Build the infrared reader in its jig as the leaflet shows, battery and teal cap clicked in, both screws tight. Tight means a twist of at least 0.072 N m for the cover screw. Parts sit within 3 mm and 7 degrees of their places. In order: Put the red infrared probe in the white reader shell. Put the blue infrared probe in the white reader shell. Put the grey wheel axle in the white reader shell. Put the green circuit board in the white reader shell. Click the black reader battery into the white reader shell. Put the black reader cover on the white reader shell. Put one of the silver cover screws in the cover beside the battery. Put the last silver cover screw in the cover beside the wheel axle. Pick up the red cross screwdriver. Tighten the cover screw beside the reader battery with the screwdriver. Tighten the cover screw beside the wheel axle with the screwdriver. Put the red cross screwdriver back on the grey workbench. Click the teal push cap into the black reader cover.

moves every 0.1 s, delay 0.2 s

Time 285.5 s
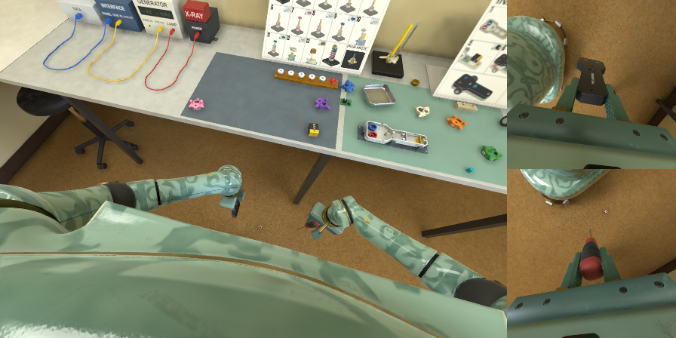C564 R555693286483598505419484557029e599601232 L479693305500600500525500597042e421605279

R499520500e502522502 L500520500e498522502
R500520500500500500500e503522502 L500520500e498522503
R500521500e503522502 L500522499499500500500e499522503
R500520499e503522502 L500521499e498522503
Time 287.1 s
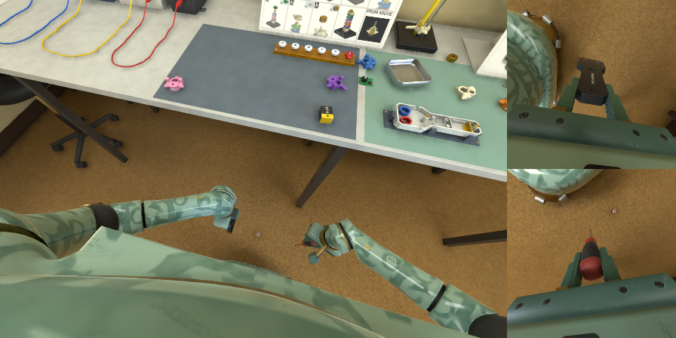C564 R551694269483599503419484557029e599601219 L475694288500600499525501597042e414606267

R500519501e511515514 L500519500e498522503
R500517500e512514515 L500517501501500500500e496521503
R500512501501500500500e513513513 L500513501e495520503
R500507501e510507510 L500507501e497513502
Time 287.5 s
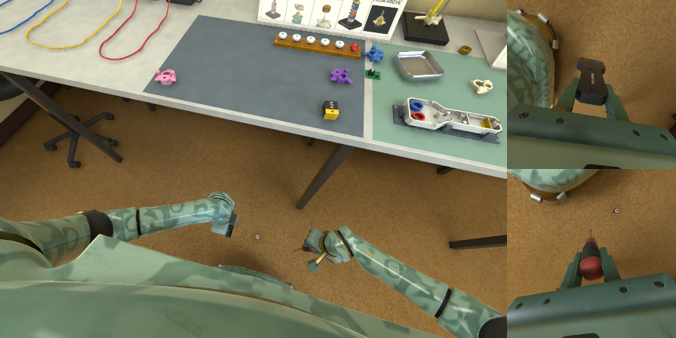C564 R550693264483599504419484557029e601598219 L474693284500600499525501597042e412606263

hold
hold
R500500499
hold
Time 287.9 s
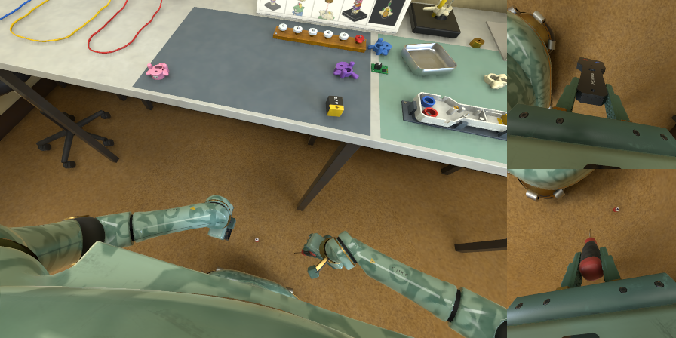C564 R549690261483599505419484557029e604596219 L473690281500600500525500597042e410605260

hold
R505506510498499509500 L506501503500487500500
R510512521497498517500 L512502507500473499500
R514513528497499520500 L516503510500465500500
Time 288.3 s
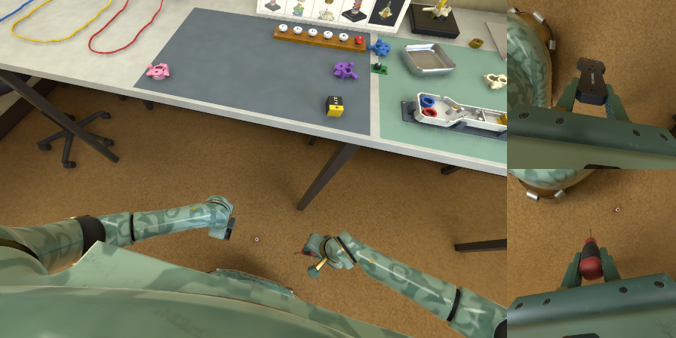C564 R549691261482598504419483556029e604596220 L473691281500600500524500597042e410606260

R512510526498500518500 L516503510501464500500
R508505518500500512500 L517503510501462500500
R504501508 L517503510501462499500
L517502511500462499500
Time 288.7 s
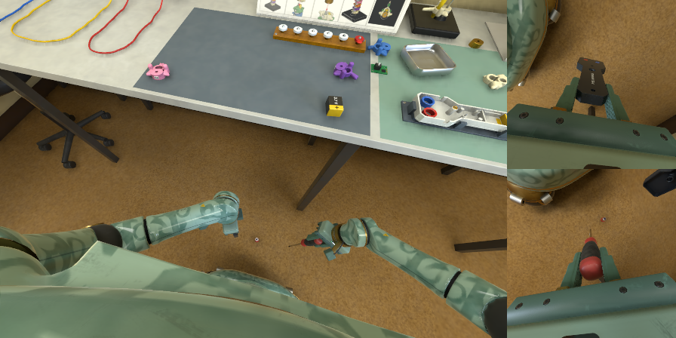C564 R554696272457590499425465556029e603595226 L479692285500600500474500597042e418609257

L517502510500462500500
L517503510500462500500
L517503510501463500500
L516502510501466500500e524501498
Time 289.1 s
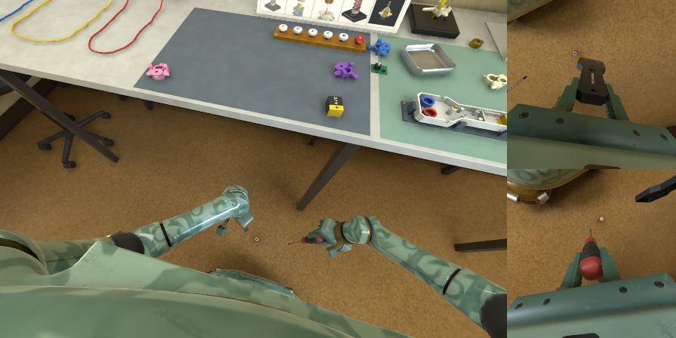C564 R554696273456590500426463556029e603595227 L487693290500600499426500568042e429612253

L514501508501470500500e520500500
L508501505500481499500
hold
hold
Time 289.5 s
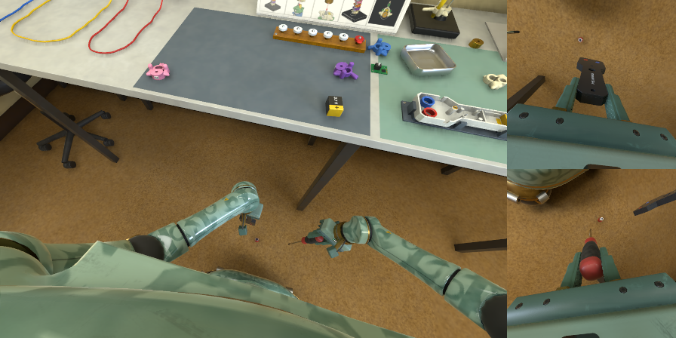C564 R554696273456590500426463556029e603595227 L493694293500600500404500527042e440613252

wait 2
R500500500
R500504499499500500500e500505501 L500504499e501505499
R499512498e501512500 L500511498e500512500
R499520498e503520500 L500520498e499519501
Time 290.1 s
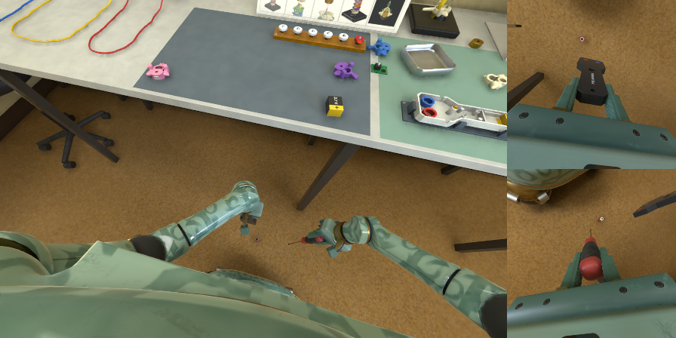C564 R554696273456590500426464556029e603595227 L493695294501600500403501525042e441613252

R500525498e502525500 L499525499500500501500e500523502
R500527499e501526500 L499527499e501523503
R500524500e501524501 L500524499500500500500e500522502
R500521500500500500500e503523501 L500521500e499522502
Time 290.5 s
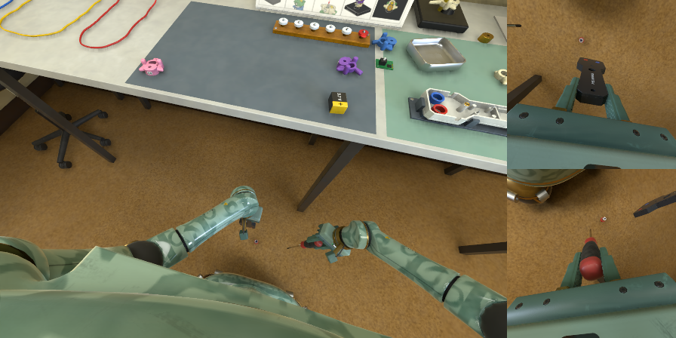C564 R553697268456590499426464556029e602596223 L492696289500600499403500525042e440613248

R500519500e505522500 L500519500e498522501
R500518500e505522500 L500519500e498523501
R500519500e504522500 L500520500e498522501
R500520500e503523500 L500521501e499522502
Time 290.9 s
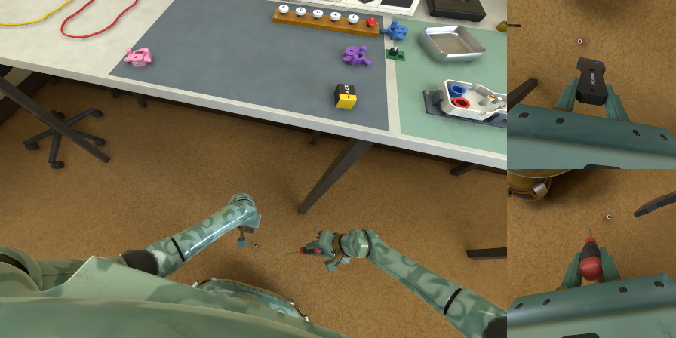C564 R552697262456590499426464556029e601597218 L490696283500600499403500525042e438612244

R500520501e502523499 L500520501e499522502
R500517501e503522498 L500517501e498522501
R500512502501500500500e506519497 L500512502501500500500e497521499
R500505502e504512496 L501505502e498513499
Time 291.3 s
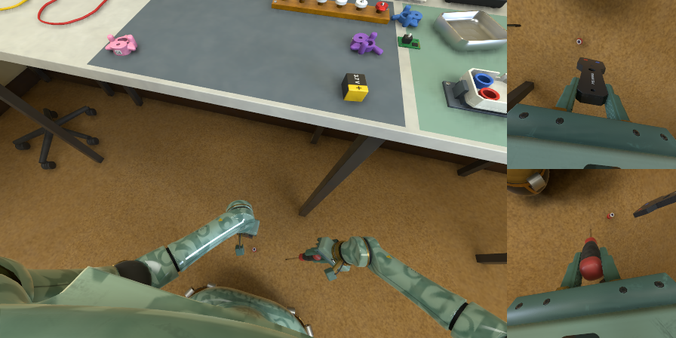C564 R550696257456590499426464557029e601596212 L489695278500600499403500525042e436612239

hold
hold
hold
L500500500
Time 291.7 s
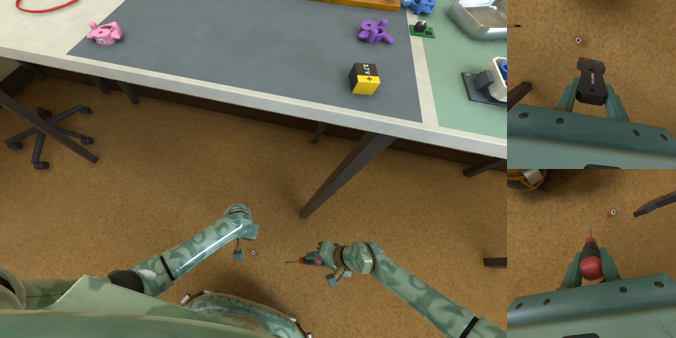C564 R549693255456590500426464556029e602595208 L488692275500600500403500525042e434612235

L501500500
L507505496
L515511492
L519514489
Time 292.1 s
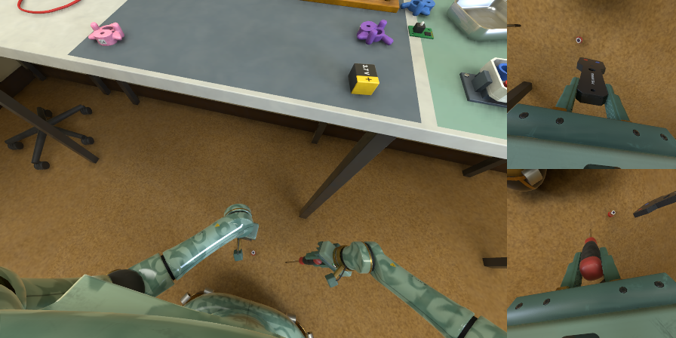C564 R549693254456590499426464556029e602596208 L489692276500600500403500525042e434612235

L521514489500501500500
L519514489
L517515490
L511515492
